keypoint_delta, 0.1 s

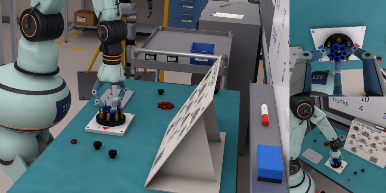R -86 589 1507, 0 100 0, -70 0 -72, 45, tips 0 -30 146, 27 15 146, -26 15 146. Base. Camera 656, 2 34 94, 100 -5 0

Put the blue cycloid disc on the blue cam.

R500500500507500508493500492t500495501i504502501m496503501 B500500500
